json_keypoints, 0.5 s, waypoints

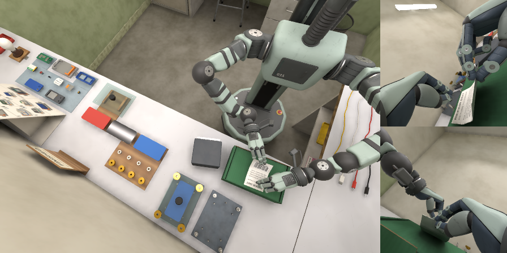R 558 -11 114, 71 55 -44, 55 -3 84, 0, tips 12 34 103, 19 42 105, 6 42 105, -8 36 47. L 640 4 112, 40 -47 -79, -51 60 -62, 0, tips 13 -35 105, 20 -42 105, 5 -42 105, -9 -34 54. Base. Camera 740 -191 809, -29 -18 -94, -39 92 -6
{"right": {"points": [472.8, -77.7, 167.2, 552.1, -11.1, 105.7, 563.0, -11.7, 122.4], "thumb": [12.4, 33.8, 103.5], "index": [19.5, 42.4, 104.9], "middle": [6.2, 42.2, 104.7], "ring": [-8.3, 36.1, 47.0]}, "left": {"points": [591.6, 60.7, 205.9, 634.5, 10.1, 105.5, 644.7, -1.9, 117.9], "thumb": [12.6, -34.9, 104.6], "index": [19.7, -41.9, 105.5], "middle": [5.3, -41.6, 105.1], "ring": [-8.7, -33.7, 53.9]}, "base": [0.0, 0.0, 0.000]}

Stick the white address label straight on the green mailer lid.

{"right": {"points": [473.1, -77.6, 167.0, 552.2, -11.0, 105.3, 563.4, -11.6, 122.4], "thumb": [12.8, 43.6, 99.4], "index": [17.6, 36.1, 102.1], "middle": [5.2, 37.1, 101.8], "ring": [-8.3, 36.1, 46.9]}, "left": {"points": [590.4, 49.1, 173.4, 633.4, -1.5, 73.0, 643.6, -13.5, 85.4], "thumb": [12.6, -38.8, 103.4], "index": [19.0, -39.8, 104.6], "middle": [5.1, -39.3, 104.3], "ring": [-8.8, -34.7, 51.6]}, "base": [0.1, -0.1, 0.000]}
